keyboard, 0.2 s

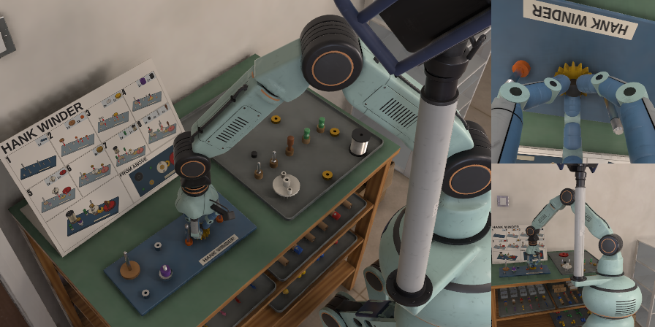R -104 1117 760, 1 100 0, -92 0 -40, 9, tips 0 -12 146, 11 6 145, -11 6 145. Base. Camera 1162, 0 76 65, 100 0 0

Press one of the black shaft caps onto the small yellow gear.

> r9
